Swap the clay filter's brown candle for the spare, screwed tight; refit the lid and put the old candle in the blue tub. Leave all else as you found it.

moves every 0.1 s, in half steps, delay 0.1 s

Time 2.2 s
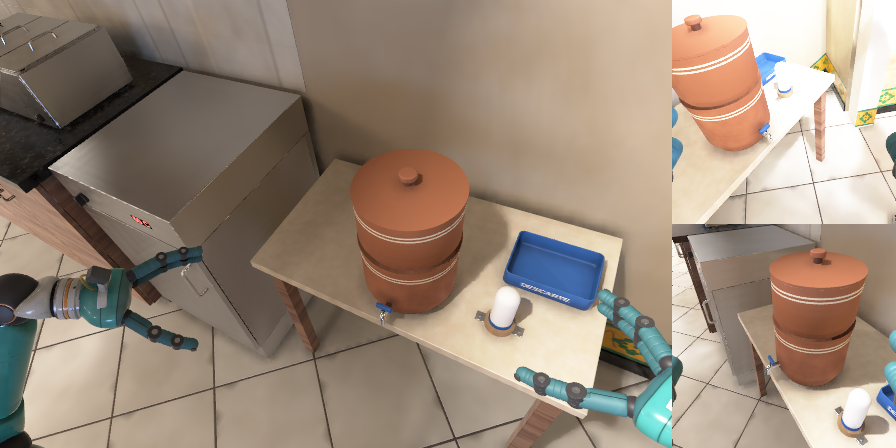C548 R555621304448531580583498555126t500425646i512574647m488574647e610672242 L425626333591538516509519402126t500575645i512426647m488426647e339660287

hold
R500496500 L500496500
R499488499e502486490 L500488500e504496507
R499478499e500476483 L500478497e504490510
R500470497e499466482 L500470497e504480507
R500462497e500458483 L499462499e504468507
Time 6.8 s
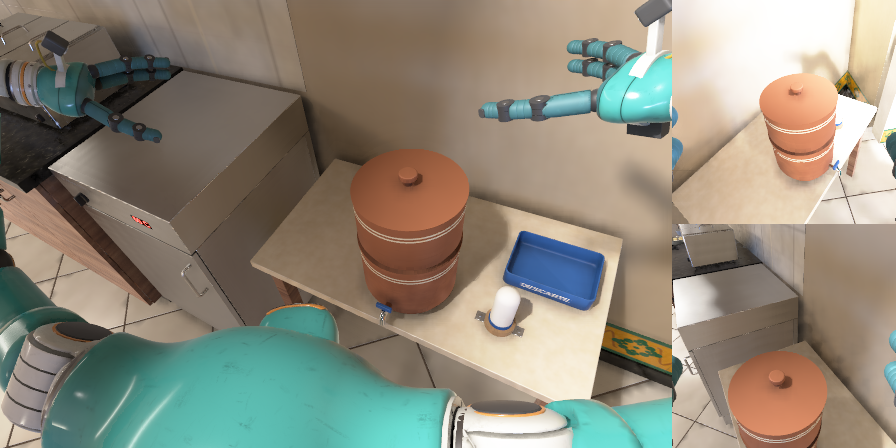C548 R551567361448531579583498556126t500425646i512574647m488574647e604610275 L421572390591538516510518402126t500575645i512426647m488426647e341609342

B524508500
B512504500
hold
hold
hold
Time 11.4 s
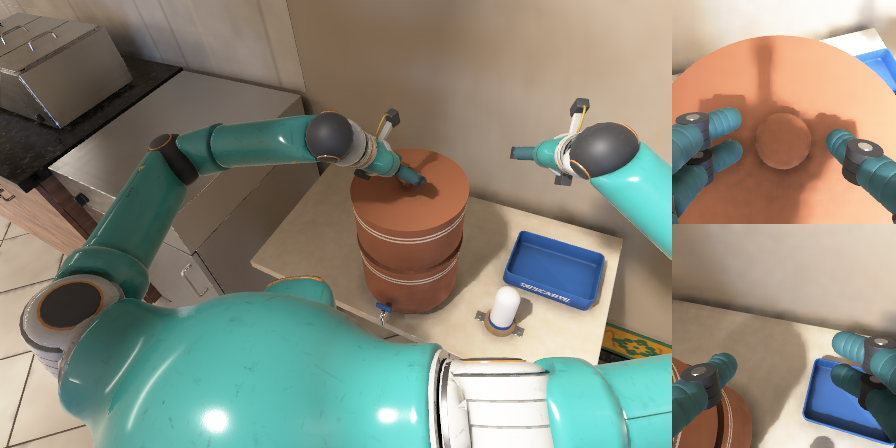C548 R578628392511567574597510477060t500461646i512538647m488538647e603613286 L516632398552574542563500422049t500533645i512467647m488467647e414604389

L501514501
hold
Lm500496501
Lt500495500i500504500m500503501
Lt500488500i500512500m500511501
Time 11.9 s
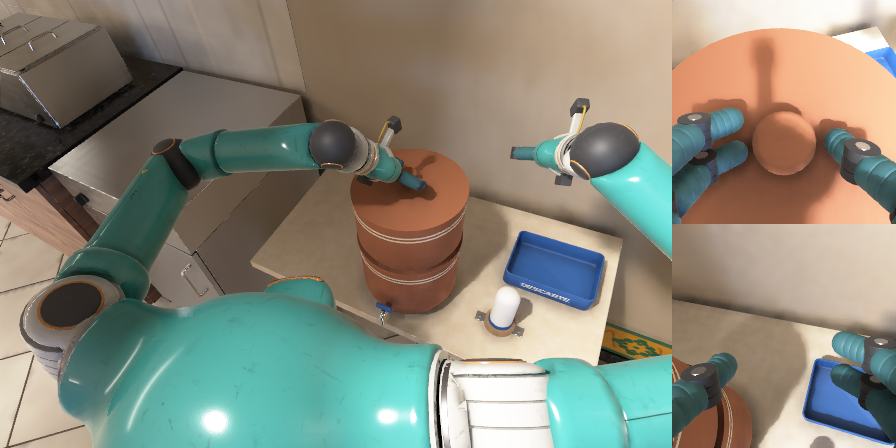C548 R578628392511567574597510477060t500461646i512538647m488538647e603613286 L517635398553573543563500422050t500534646i512467646m488469646e414605389

Lt500488500i500512500
Lt500488500i500512500m500512500
Lt500493497i500502499m500504498
Lt500481492i500510496m500512495
Lt500471485i500520491m500520492
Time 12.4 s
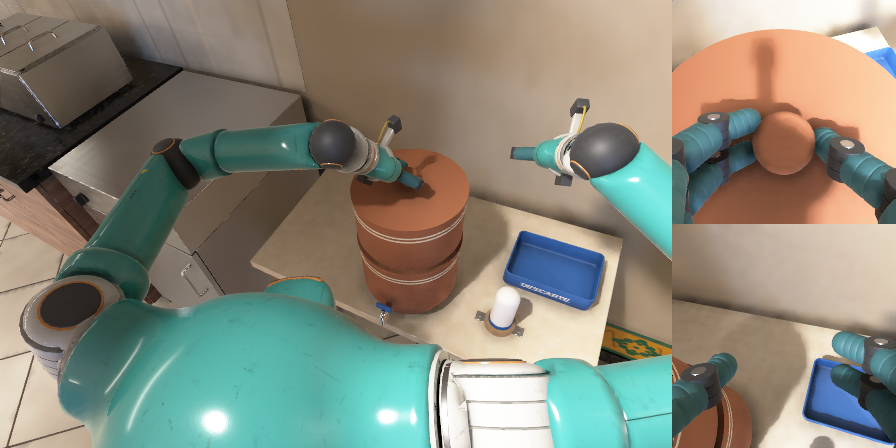C548 R578628392511567574597510477060t500461646i512538647m488538647e603613286 L517635398553573543563501422031t500525646i512477647m488476646e414605389

Lt500469484i500523490m500521492
R500498500 Lt500468484i500525490m500522492
Lm500522493
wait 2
L496486501
L494470503
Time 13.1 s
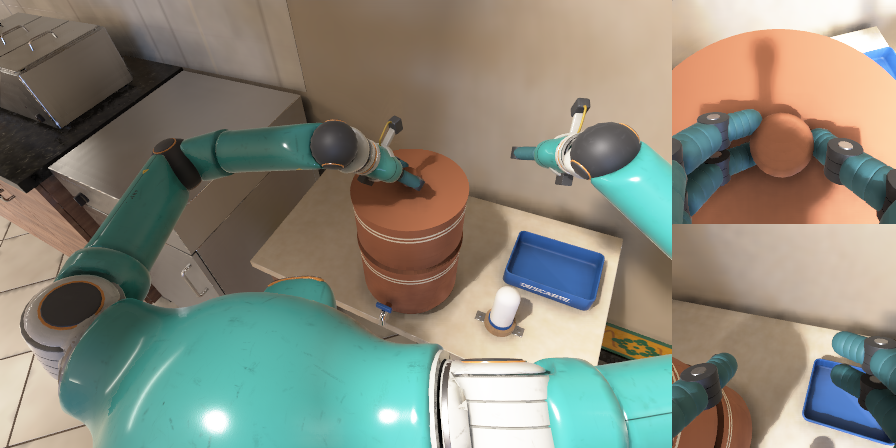C548 R578628392511567574597510477060t500461646i512538647m488538647e603613286 L517635398552574543563500422027t500523645i512478646m488478645e415605389

L490454510500498497500
L483446517501496499500
L465458533501490499500
L451476547501486499500
L438492559500484500500
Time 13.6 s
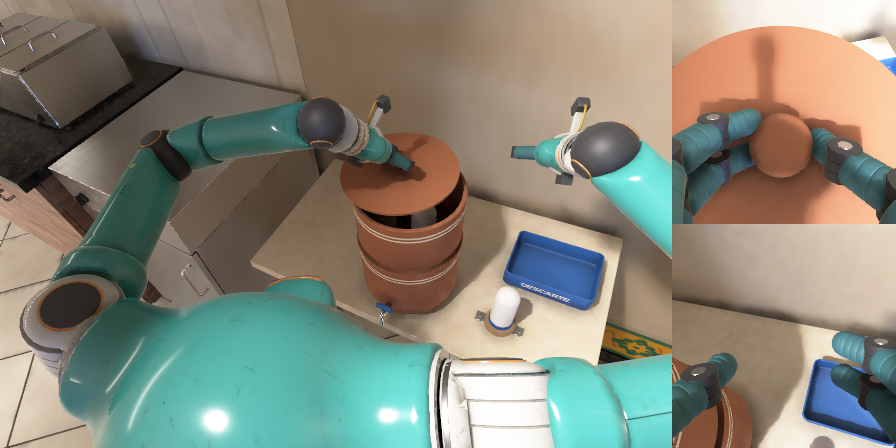C548 R578627392511566574597510477060t500461646i512538647m488538647e603613285 L511627404550574545567500426027t500522644i512478646m488478646e411601389

L433496561500482500500
L431494558500482500500
L429494553500482500500
L427494550501482501500
L425494549501482501500
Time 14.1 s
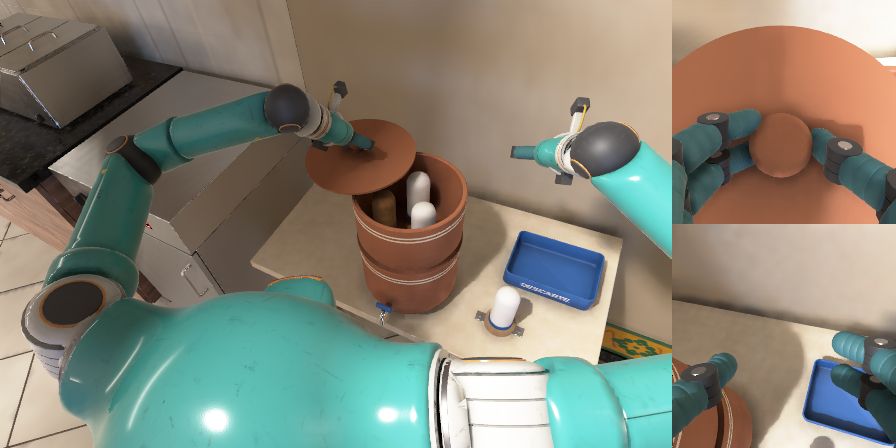C548 R578627392511567574597510477060t500461646i512538647m488538647e603613285 L492627421542574553579500438027t500522644i512478646m488478646e396601389

L422494546500482500500
L423494543500482500500
L421496539500482500500
L424496536500482500500
L434494529501484501500
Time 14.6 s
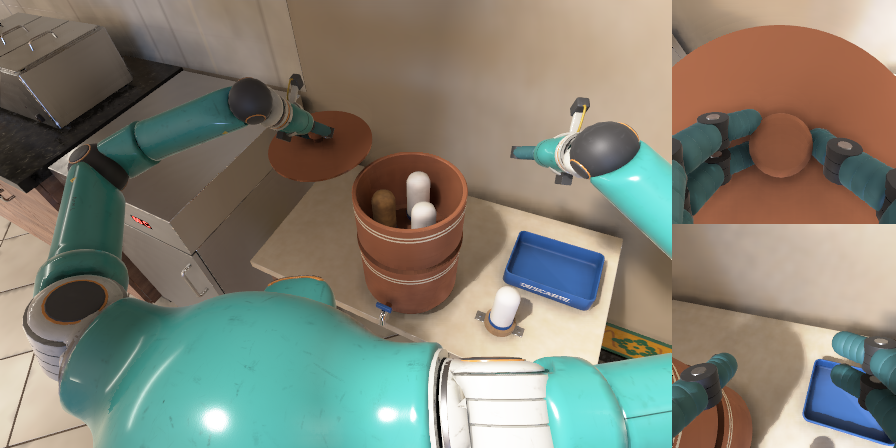C548 R578627392511567574597510477060t500461646i512538647m488538647e603613285 L470627433532574559588500452027t500522644i512478646m488478646e381600385

L449494521501488501500
L464494512500492500500
L476494506500494500500
L487492501
hold
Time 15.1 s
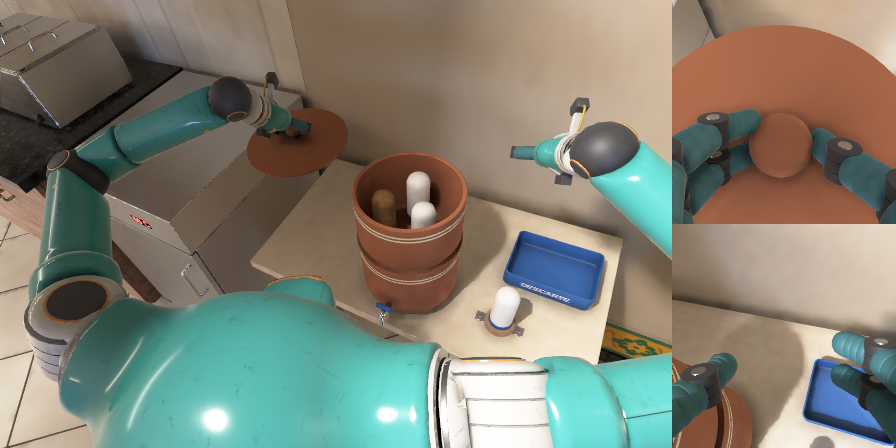C548 R578627392511567574597510477060t500461646i512538647m488538647e603613285 L459627438526574562592500461027t500522644i512478646m488478646e374600382

hold
hold
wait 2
L502492496t500470485i500526489m500523491
hold
hold
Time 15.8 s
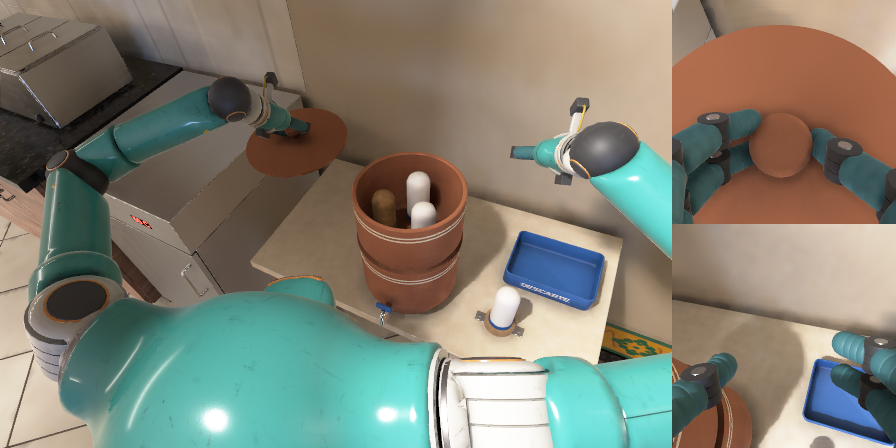C548 R578627392511567574597510477060t500461646i512538647m488538647e603613286 L459627438526574562592500461027t500522644i512478646m488478646e373600382

hold
R484500504494498503500
R466500513487494504500
R449498521483492505500
R433498525477490508500
R414498526473488509500
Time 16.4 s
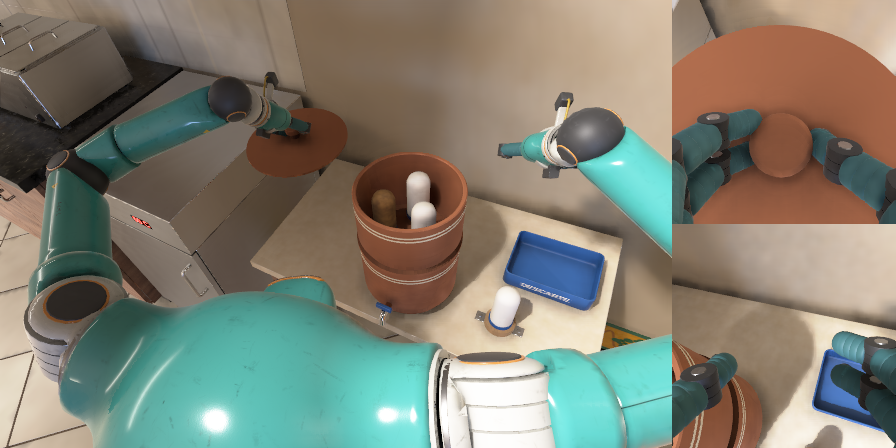C548 R571628395506573568597511480060t500461646i512538647m488538647e602613295 L459627438526574562592500461027t500522644i512478646m488478646e373600382

R403496526469488508500
R399496521466488505500
R399498519467488503500
R396498516467488501500e439470599
R394498510466488499500e440444588
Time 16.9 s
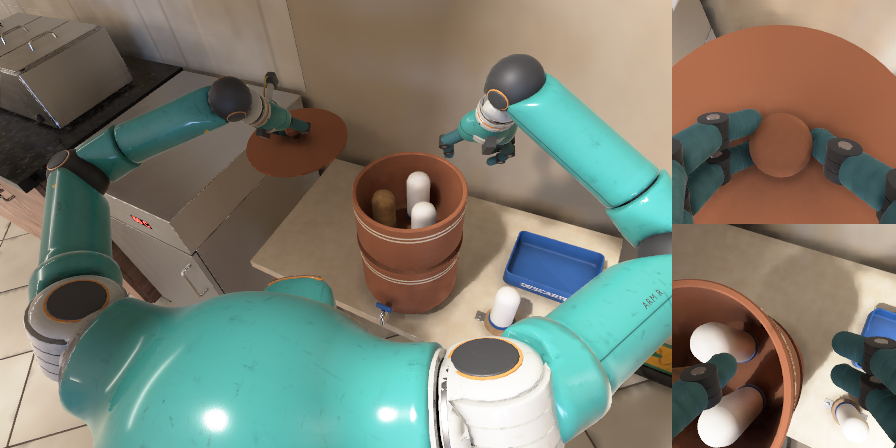C548 R545628401495590544599512487060t500461645i512538647m488538647e590612325 L459627438526574562592500461027t500522644i512478646m488478646e373600382

R395498503466488496500e439430575
R397500499468488495500e432428568
R400500493469488494500e426428562
R407506492470490492500e422434555
R428516491476494492500e435456539
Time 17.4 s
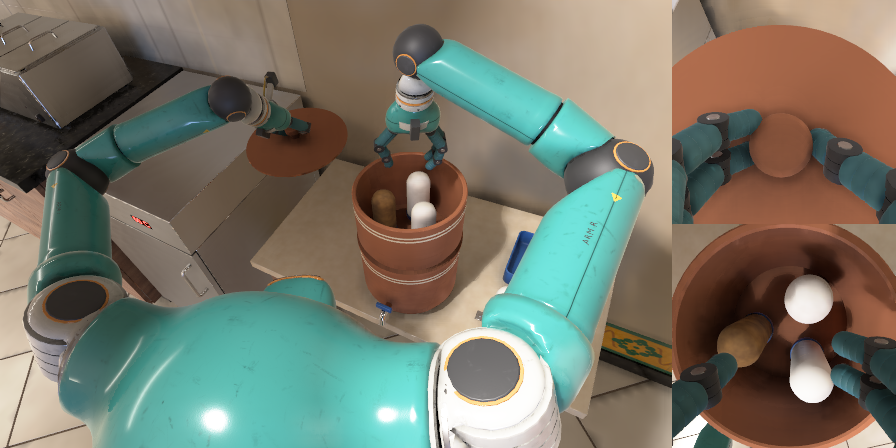C548 R516628401496599513600505496060t500461646i512538647m488538647e571593346 L459627438526574562592500461027t500522644i512478646m488478646e373600382

R451522492486496494500e454484524
R475526494493496498500
R492522497
R499514499
hold
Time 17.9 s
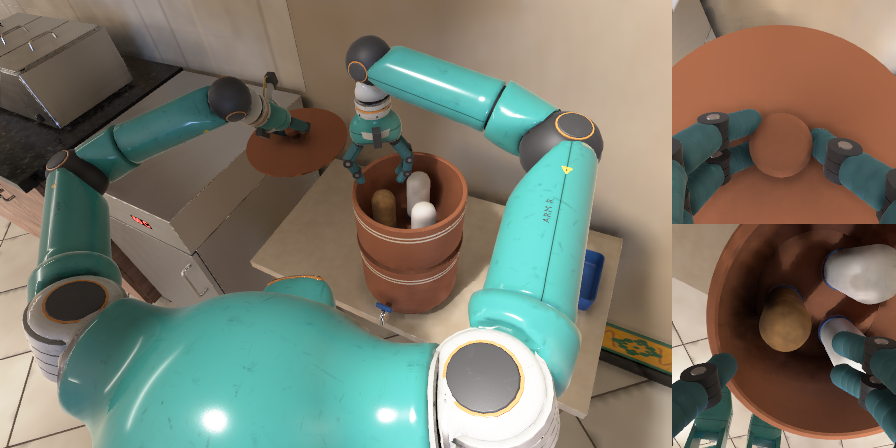C548 R504634399500600499600500500060t500461646i512538647m488538647e560589352 L459627438526574562592500461027t500522644i512478646m488478646e373600382

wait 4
R500498497
hold
hold
hold
R501514501t500503500i500498500m500498500 Lt500470486i500526488
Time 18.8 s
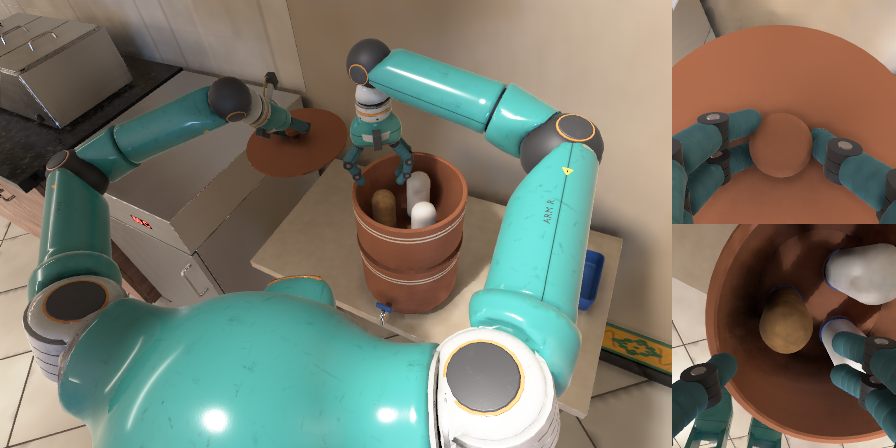C548 R504634399500600500600500500060t500461646i512538647m488538647e560590352 L459627438526574562592500461027t500522644i512478646m488478646e373600382

R503528503t500514498i500489499m500489499
R503538503t500504500i500497500m500497500
R501542501t500516497i500487498m500487498
R500542500t500495501i500502501m500502501
R500538500t500494501
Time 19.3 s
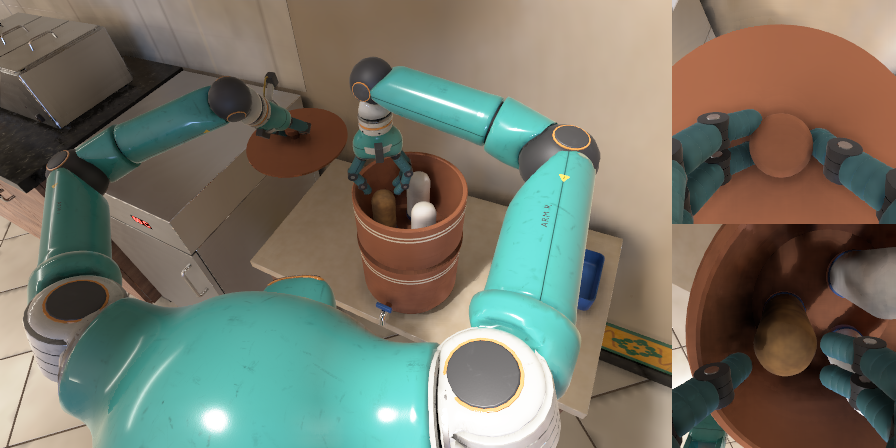C548 R504643400500600500600500500038t500474644i512528646m488528646e560594352 L459627438526574562592500461027t500522645i512478646m488478646e373600382

R500528500i500506501m500506501
R500520497t500505500i500495500m500495500
R500512497t500505500i500494500m500494500
Rt500505500
R500502500t500506499i500496499m500495499
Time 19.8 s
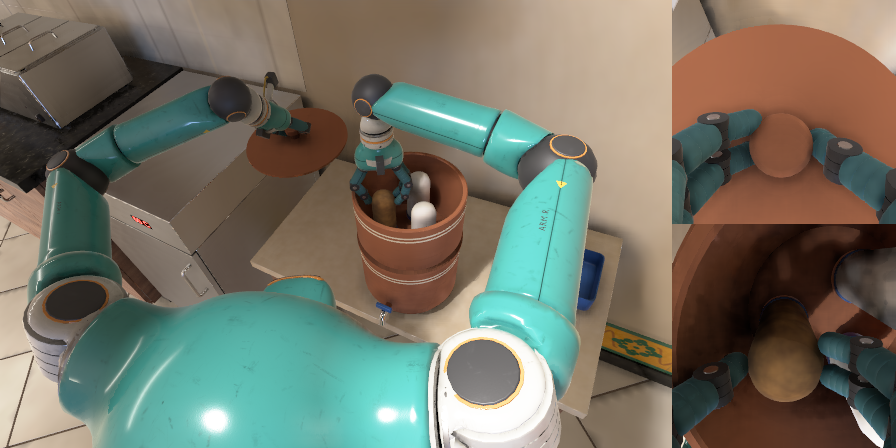C548 R504649400500600500600500500044t500469646i512529647m488530647e561598352 L459627438526574562592500461027t500522645i512478646m488478646e373600382

Rt500519494i500486496m500485496
Rt500531487i500477492m500475492
Rt500534485i500474491m500472490
Rt500534485m500472490
Rt500533486
R500502500500498500500
R500502500500490500500
R500502500500476500500
R500502500500456500500
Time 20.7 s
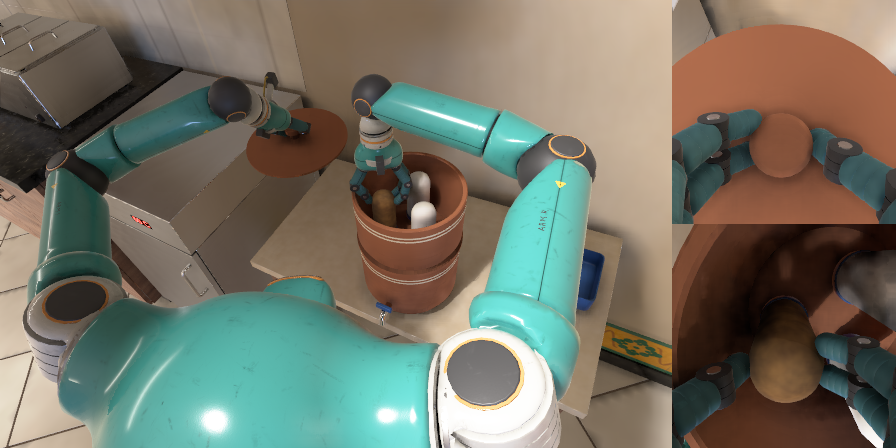C548 R504649400500600500600500503039t500472645i512527646m488529646e561598352 L459627438526574562592500461027t500522645i512478646m488478646e373600382

R500502500500438500500
R500502500500416500500
R500502500500400500500e503496500
R500502500499392501500
R500502500499390501500
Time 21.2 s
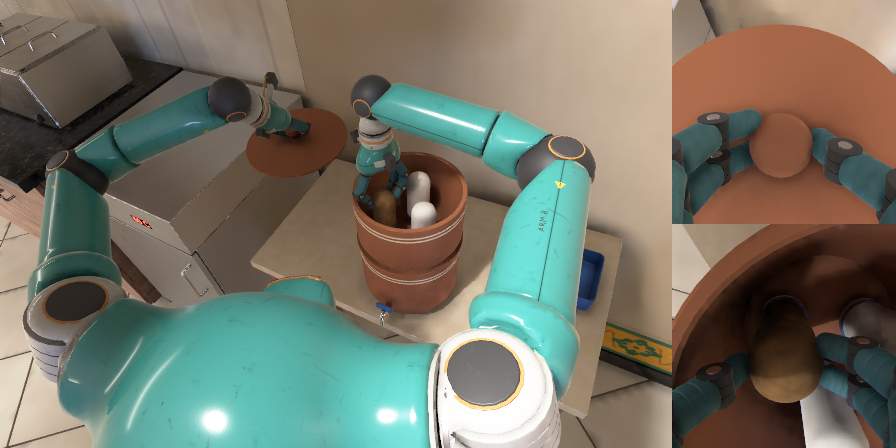C548 R504649400500600500578500562039t500472645i512527646m488529646e561598352 L459627438526574562592500461027t500522645i512478646m488478646e373600382

R500502500500390500500
R503502500500390500500
R501502501500390500500e501498499
R501502501500392500500
R501502501500392500500
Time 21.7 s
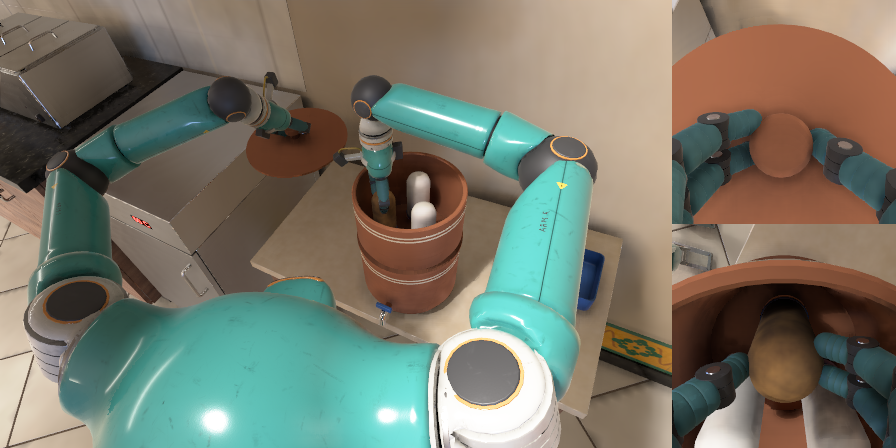C548 R504649399500600500486500599039t500471645i512526646m488529646e561598352 L459627438526574562592500461027t500522645i512478646m488478646e373600382

R503502503497392500500
R503502503499390499500 L499494499
R503502503500392500500e501496499
R503502503500392500500
R501502504499390499500
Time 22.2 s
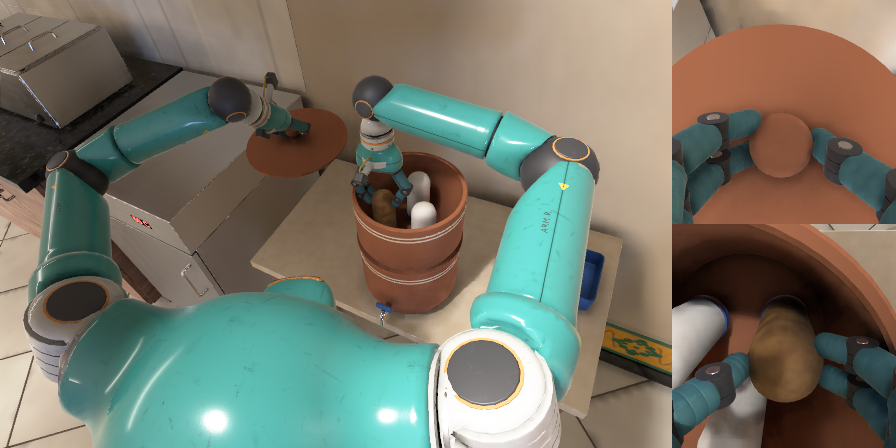C548 R504649399500600500408500540039t500471645i512526646m488529646e562598352 L459627438526574562592500461027t500522645i512478646m488478646e373600382

R501502504499390499500
R501502504500392500500
R500502506501392499500
R500502506501390499500e497494503
R498502504500390500500
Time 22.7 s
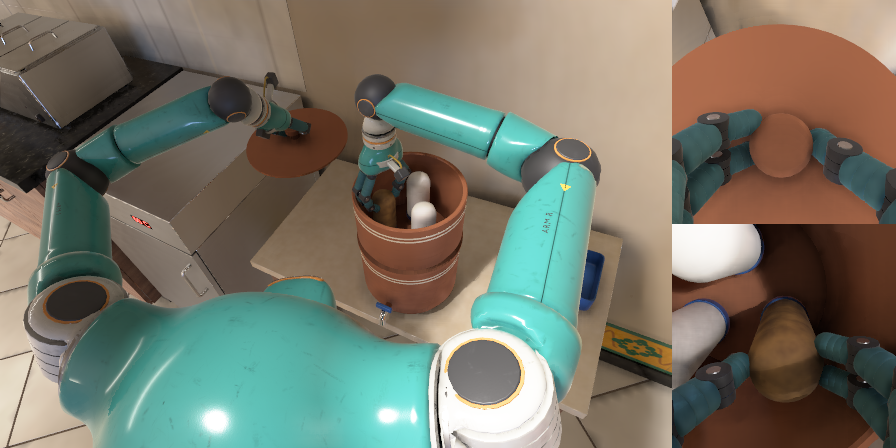C548 R505649399499600500418499443039t500471645i512527646m488529646e562599352 L459627438526574562592500461027t500522645i512478646m488478646e373600382

R498502504500392500500
R498502504501390499500
R498502504501394499500
R497502503500412500500 Lt500471487i500527487
R497502503500434500500t500526490i500481494m500479494
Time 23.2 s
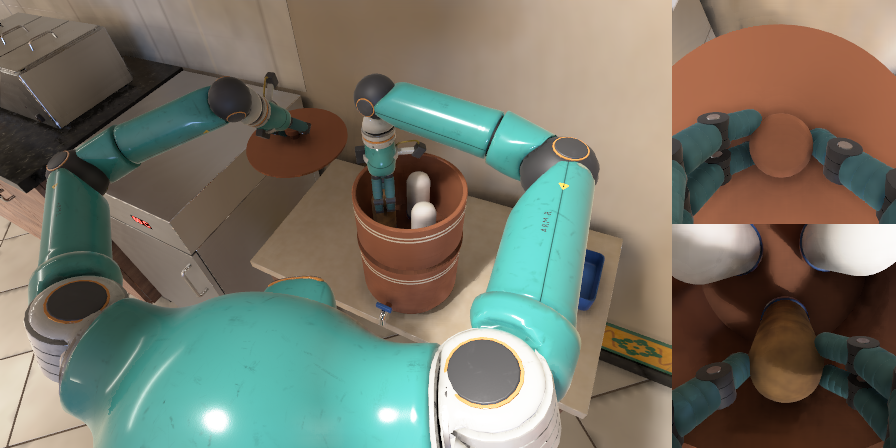C548 R505649400500600500506500400039t500472645i512527646m488529646e561599352 L459627438526574562592500461027t500522645i512478646m488478646e373600382

R497502503500462500500t500509498i500493499m500493499
Rt500499500i500501500m500501500
Rt500497500i500501500m500501500
Rt500496500i500502500m500502500
hold
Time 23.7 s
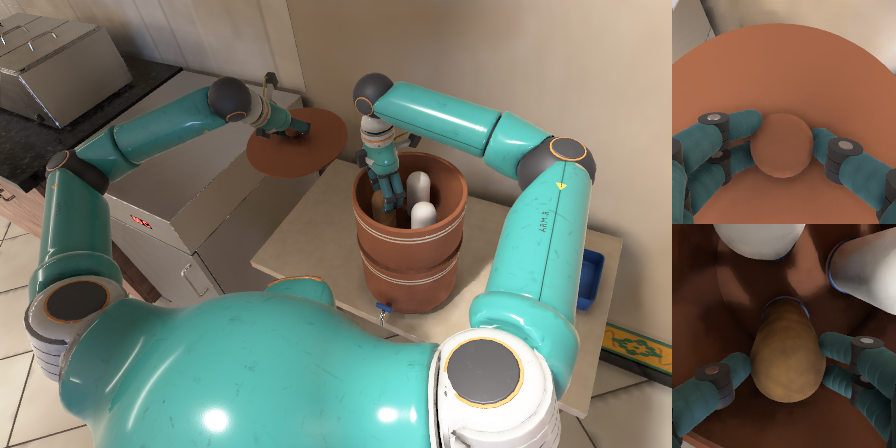C548 R505649400500600499536499407044t500470645i512530646m488532646e561599352 L459627438526574562592500461027t500523645i512479645m488478646e373600382

Ri500501500m500501500
hold
R500498497501504501500
R500492497501526501500e501490499
R500488500501552499500e499486499
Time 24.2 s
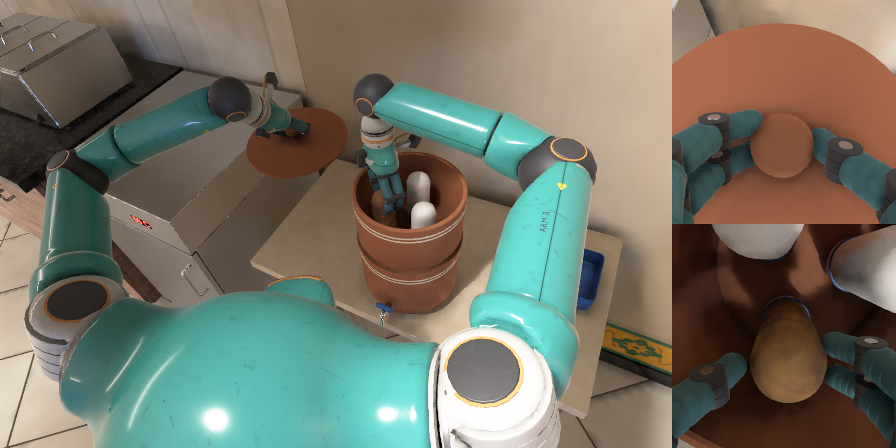C548 R505649400500600500533500406048t500467645i512532646m488534646e561599352 L459627438526574562592500461027t500523645i512479645m488478646e373600382

R500488500501580499500m500499500e497490500
R500494497500600500500t500499500i500501500e500496500
R500496497500608500500
R501498499500610500500
R500498500503610500500t500499501i500501500
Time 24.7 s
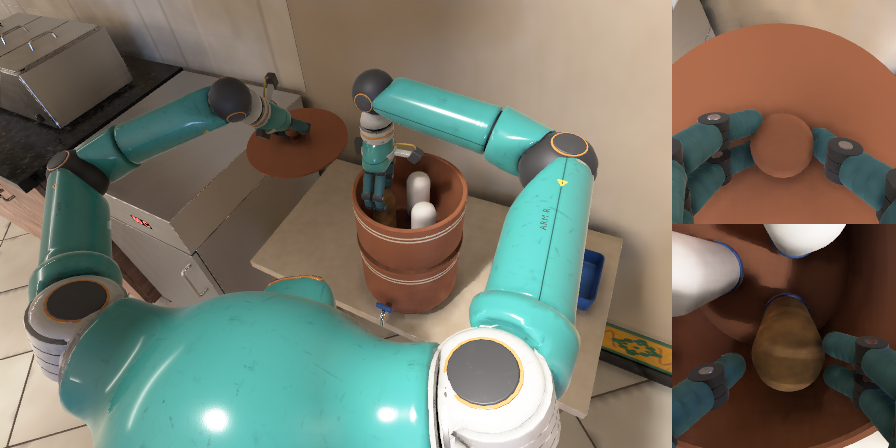C548 R505647400500600500450500413049t500467645i512532646m488533646e561597352 L459627438526574562592500461027t500523645i512479645m488478646e373600382

R499500499503612500500e501496499
R500500497500610500500
R500500497500610500500
R499500499501610501500m500502500
R499500499501612501500e500496500
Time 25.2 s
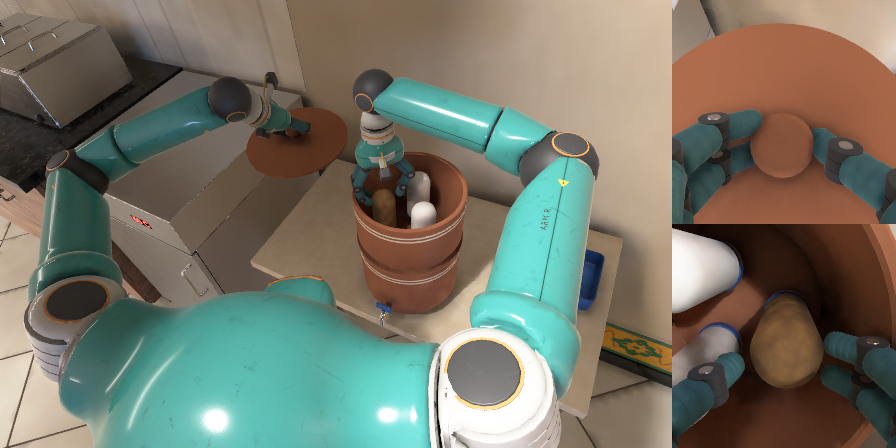C548 R505647400500600500400500500049t500466646i512533646m488531646e561597352 L459627438526574562592500461027t500523645i512479645m488478646e373600382

R499500499500612500500
R499498499501610499500i500503500
R499500499501610499500
R500500497500610500500e500496500
R500500497501610501500
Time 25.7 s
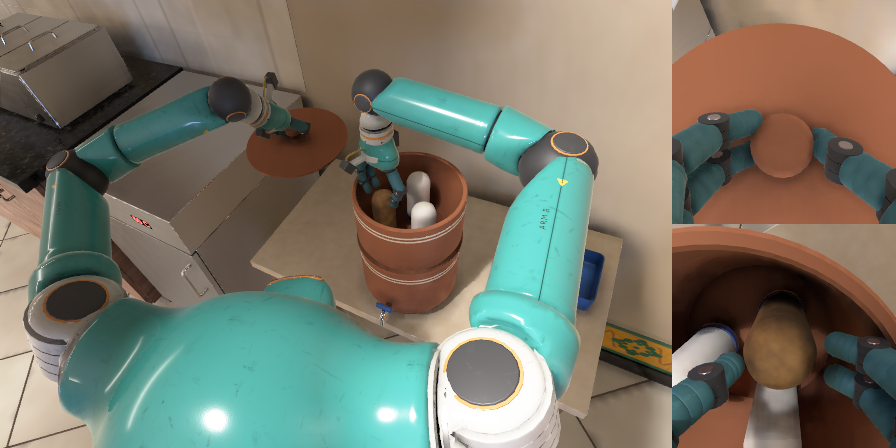C548 R504647400500600500451500587051t500466646i512533646m488533646e561597352 L459627438526574562592500461027t500523645i512479645m488478646e373600382

R501498499503610500500
R500498497500610500500
R499500499500612500500e500494500
R499500499500612500500
R501500499503610500500
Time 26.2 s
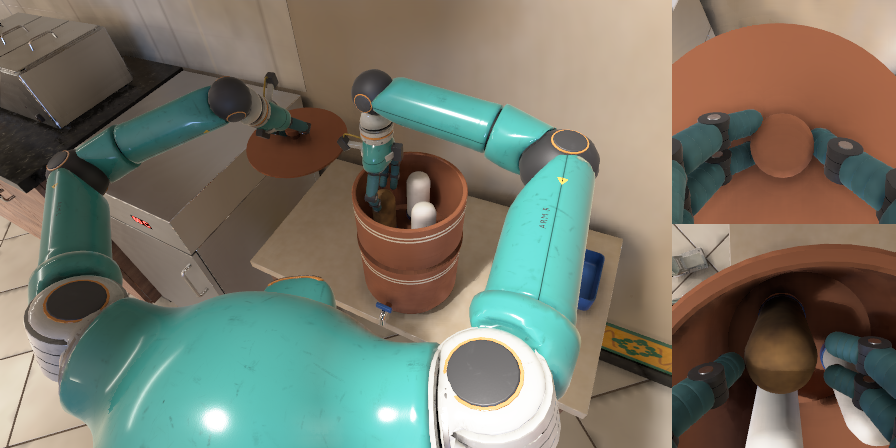C548 R504647400500600500552500586051t500466646i512534646m488533646e561596352 L459627438526574562592500461027t500523645i512479645m488478646e373600382

R500502497503610500500
R500506497500606500500e500498500
R499510499500588500500
R499508499500566500500t500505499i500496500m500496500
R500506497500536500500t500505499i500495500
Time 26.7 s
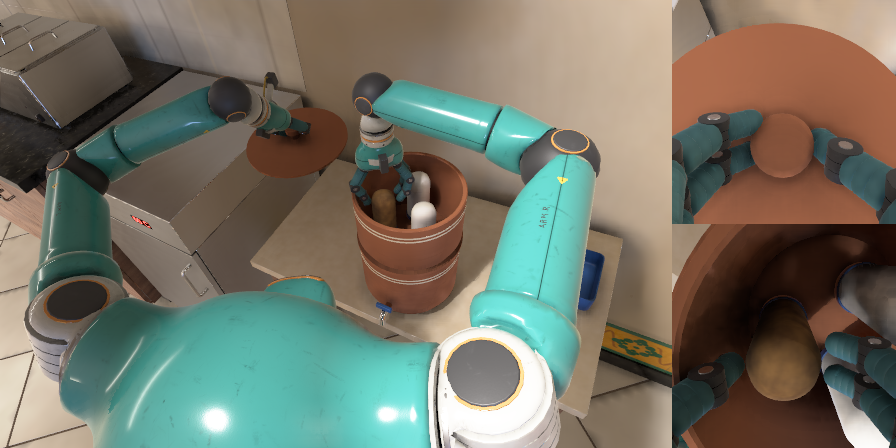C548 R504649400500600500600500509051t500466646i512534646m488533646e561596352 L459627438526574562592500461027t500523645i512479645m488478646e373600382

R501504499t500505500m500495500
R501502499501502499500t500499500i500495500m500500501
R500502500i500495500m500501500
R500502500500500500500t500507498i500496499m500495499
R499502499t500521494i500488497m500485496
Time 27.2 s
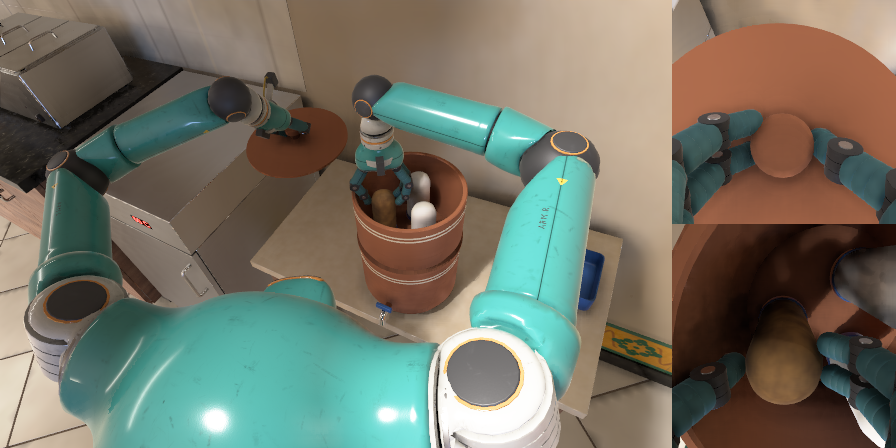C548 R505650400500600500600500498045t500468645i512528647m488531647e561597352 L459627438526574562592500461027t500523645i512479645m488478646e373600382

Rt500532488i500479493m500476493
Rt500534486i500475492m500474492
R501500499500496500500i500474491m500473491
R500500500500474500500t500533486
R500500500500448500500
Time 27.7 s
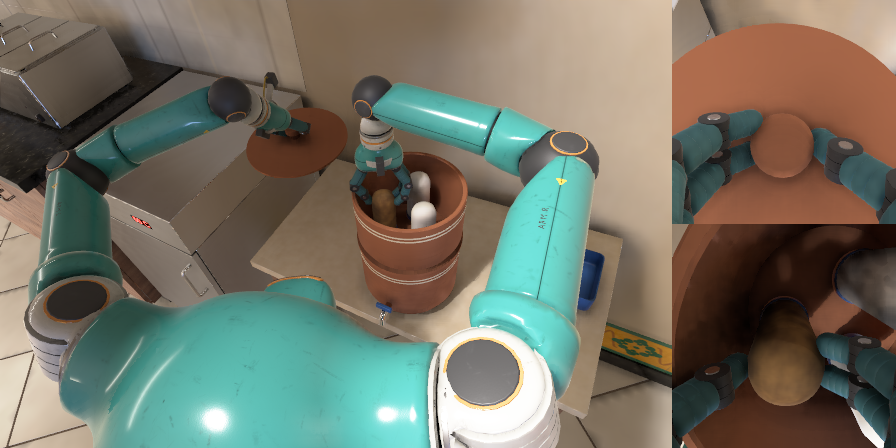C548 R504650400500600500600500502041t500471645i512528646m488529646e561597352 L459627438526574562592500461027t500523645i512479645m488478646e373600382

R500500500500420500500
R499500499500400500500
R499500499500390500500e500496500
R499500499499388501500
R500500500499390501500
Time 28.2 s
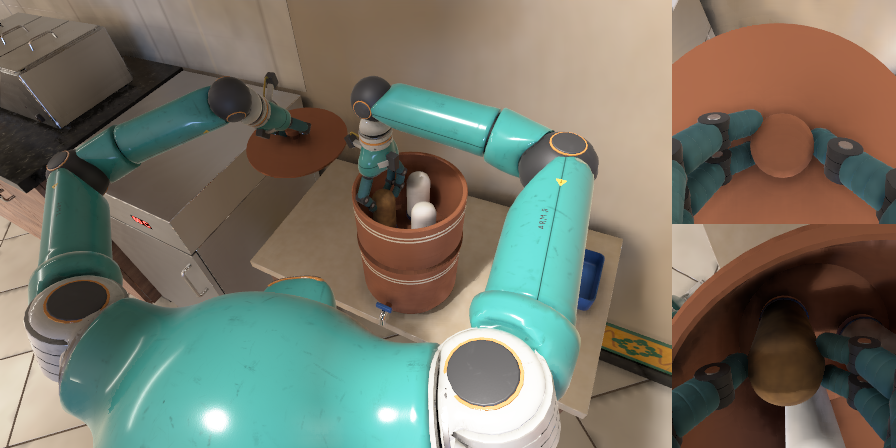C548 R504650400500600500564500577040t500471645i512528646m488529646e561597352 L459627438526574562592500461027t500523645i512479645m488478646e373600382

R500500500500390500500
R500500497500388500500
R501500499500388500500e501498499
R501500499500390500500
R501500499499390499500
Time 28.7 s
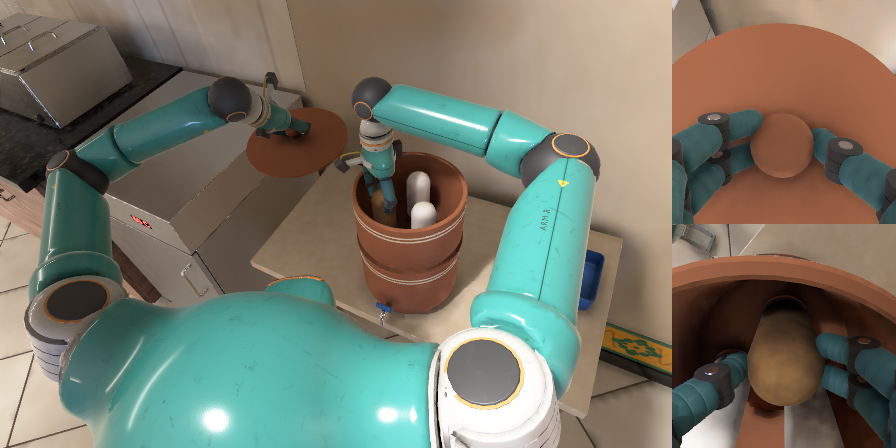C548 R504650399500600500464500593040t500471645i512527646m488529646e561598352 L459627438526574562592500461027t500523645i512479645m488478646e373600382

R500500500497390500500
R500500500497388500500
R501500499500388500500e501496499
R500500500500388500500
R500500500500388497500
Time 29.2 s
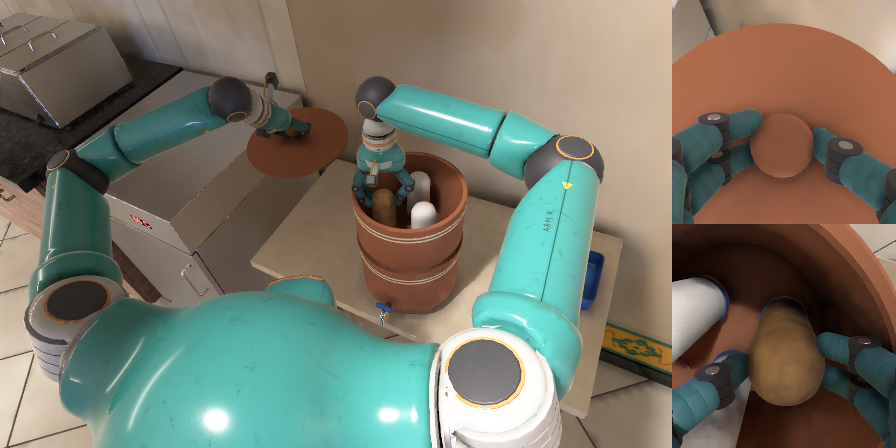C548 R505650399499600500401499515040t500471645i512528646m488529646e562598351 L459627438526574562592500461027t500523645i512479645m488478646e373600382

R500500500500388497500
R500500500500388497500
R500500503500388497500e497494503
R500500503501388499500
R499500501500390500500
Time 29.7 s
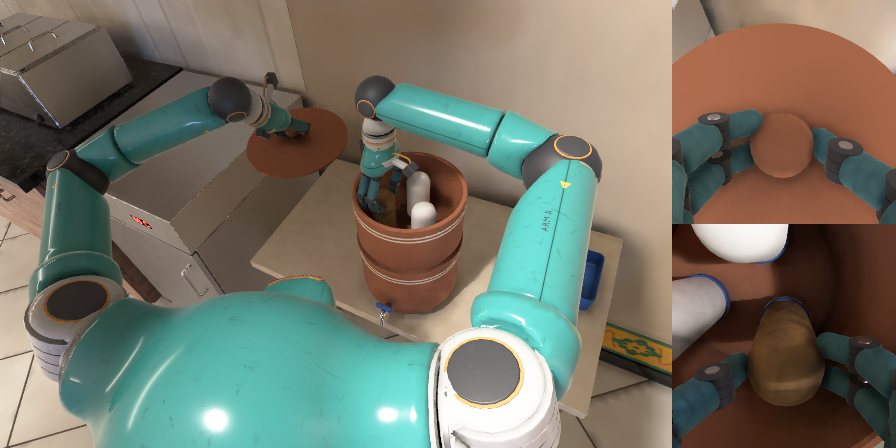C548 R505650399500600500438500421040t500471645i512528646m488529646e562598352 L459627438526574562592500461027t500523645i512479645m488478646e373600382

R499500501499390499500
R499500501500392500500
R500500500500410500500
R500500500501432499500t500525491i500481494m500480494
R500500500501464499500t500509498i500493499m500493499
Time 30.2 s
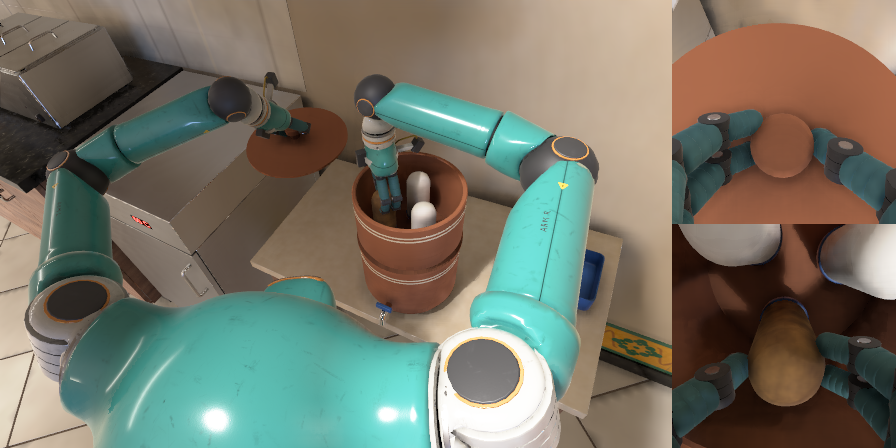C548 R505650400500600499527499404040t500471645i512528646m488529646e561599352 L459627438526574562592500461027t500523645i512479645m488478646e373600382

R500500500500488500500t500499500i500501500m500501500e501492499
Rt500498500i500502500m500502500
Rt500497500i500502500m500502500
hold
R500498497501506501500i500501500m500501500
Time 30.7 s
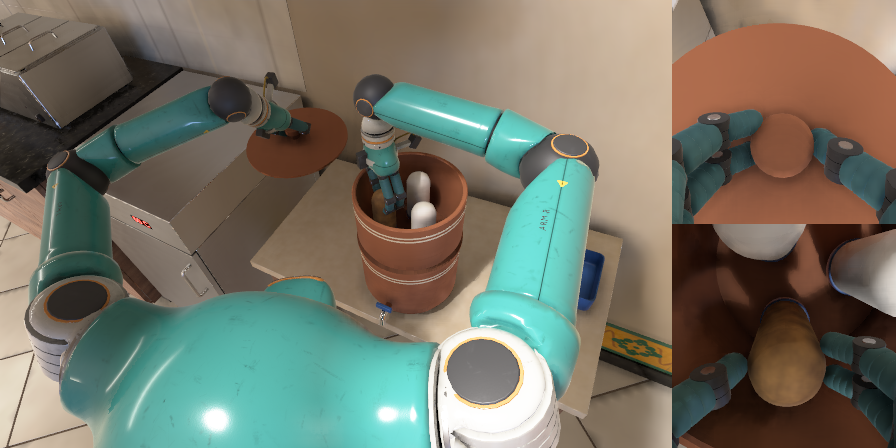C548 R505650400500600500537499407047t500468645i512531646m488532646e561598352 L459627438526574562592500461027t500523645i512479645m488478646e373600382

R500492497501526501500
R500486500500552500500
R500488500501580499500i500502500
R499494499501600499500t500499500
R500496497500608500500
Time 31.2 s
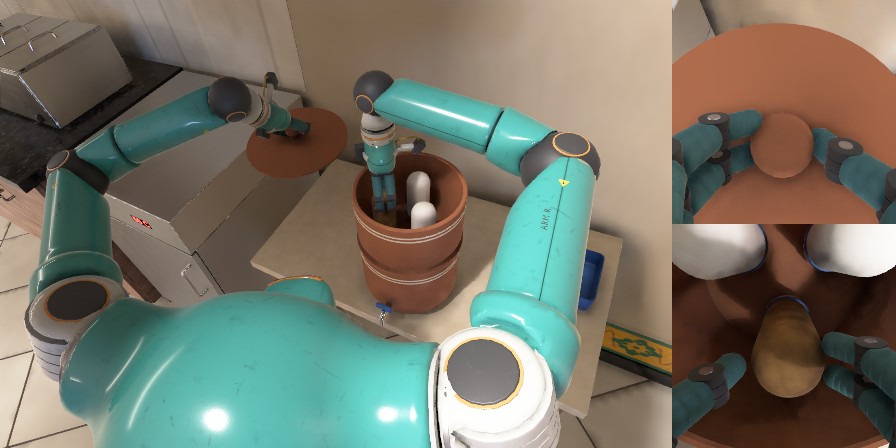C548 R505648400500600500490500400048t500467645i512532646m488533646e561597352 L459627438526574562592500461027t500523645i512479645m488478646e373600382

R500498497501610501500e501494499
R500500497501610501500
R500498497500610500500
R499500499500610500500
R499498499501610499500e499494499
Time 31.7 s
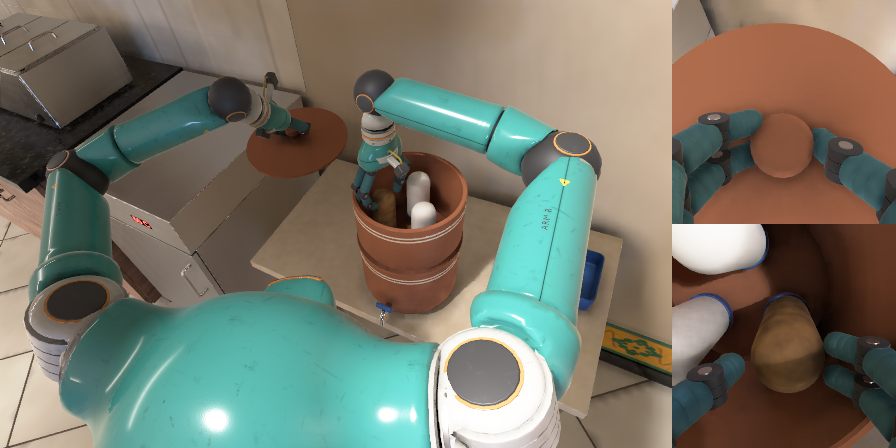C548 R505647400500600500409500459050t500466645i512533646m488533646e562597352 L459627438526574562592500461027t500523645i512479645m488478646e373600382

R499498499500610500500t500499501
R499498499501610501500m500502501
R500502497500612500500
R499500499501612499500e500492500
R499498499501610499500
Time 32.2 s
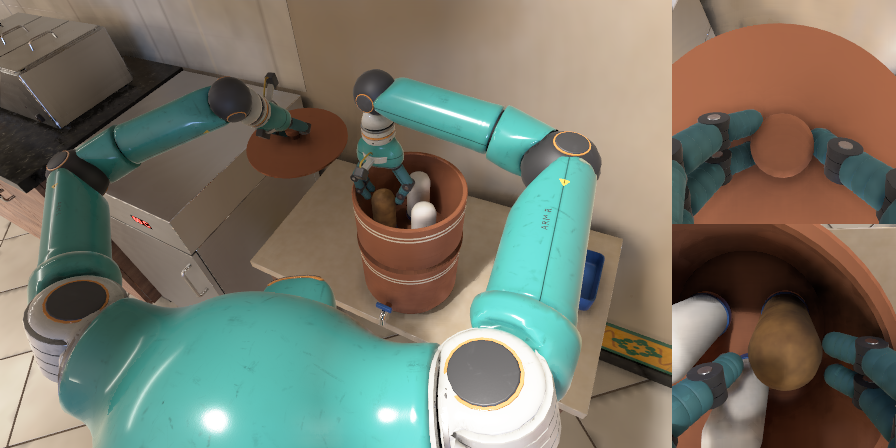C548 R505647400500600500419500559051t500465646i512532646m488534647e561597352 L459628438526574562592500461027t500523645i512479645m488478646e373600382

R500498497501610501500
R500498497501610501500
R499498499501610499500e500494500
R499498499501610499500
R499500499501612501500
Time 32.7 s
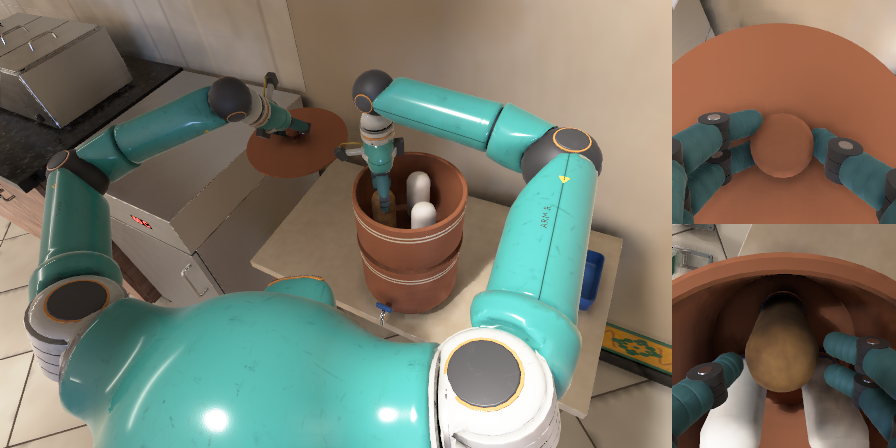C548 R505647400500600500511500599051t500465646i512533646m488534647e561595352 L459627438526574562592500461027t500523645i512479645m488478646e373600382

R500500497501612501500e501494499
R501500499500610500500
R500502497500610500500
R497508497500606500500
R499508499501588499500
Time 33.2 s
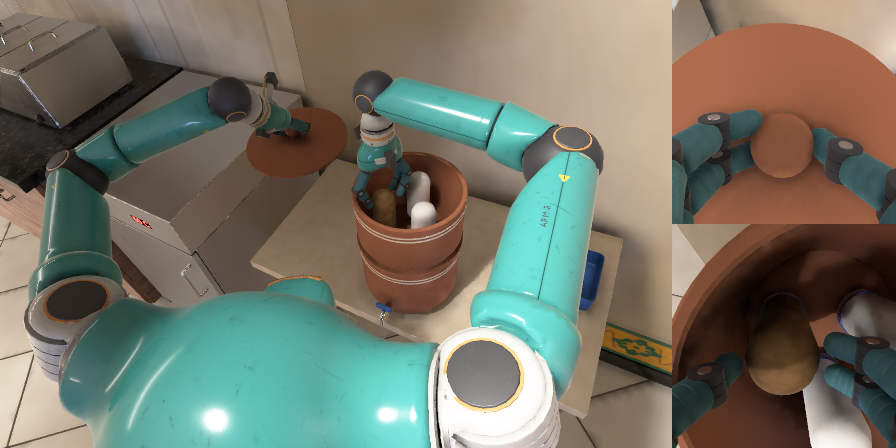C548 R505648400500600500592500540051t500465646i512533646m488534647e561594352 L459627438526574562592500461027t500523645i512479645m488478646e373600382

R501508499501568499500t500504500i500496501m500495500
R500506497501538501500t500505500m500494500
R499504499t500505500i500495500m500494500
R500502500t500500499i500494500m500498500
Rt500513496i500490497m500490497
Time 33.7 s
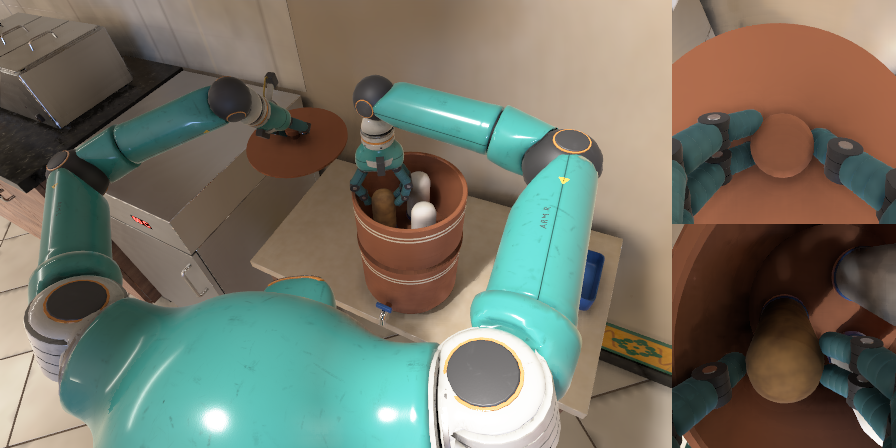C548 R504650400499600500600501499045t500468646i512530647m488530647e562596352 L459627438526574562592500461027t500523645i512479645m488478646e373600382

R501502499t500526491i500481494m500480494
Rt500535486i500474491m500473491
hold
Rt500534486m500473491
R500500500500496500500i500474491
R500500500499474499500e497492500
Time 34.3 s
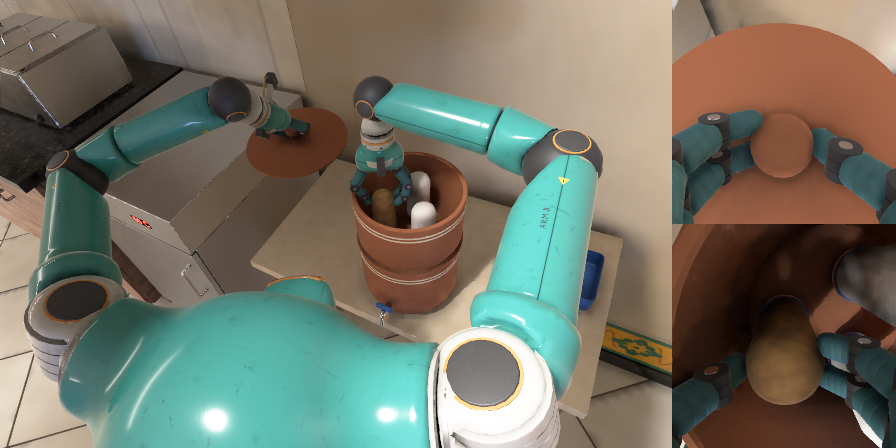C548 R504650400500600500600500500041t500470645i512528646m488528646e562596352 L459627438526574562592500461027t500523645i512479645m488478646e373600382

R500500500500448500500
R500500500500420500500
R500500500500400500500
R500500500500392500500
R500500500500390500500
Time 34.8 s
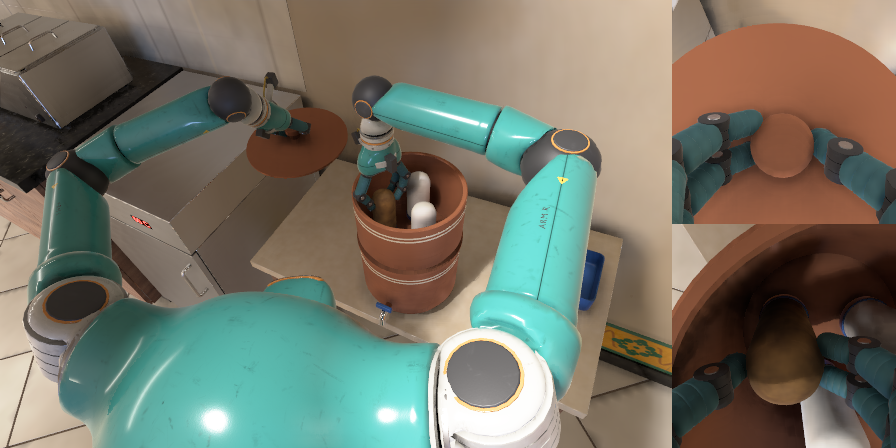C548 R504650400500600500578500562041t500470645i512528646m488528646e561596352 L459627438526574562592500461027t500523645i512479645m488478646e373600382

R500500500500388500500e500498500
R500500500500388500500
R500500500500390500500
R500500500500390500500
R500500500499390501500
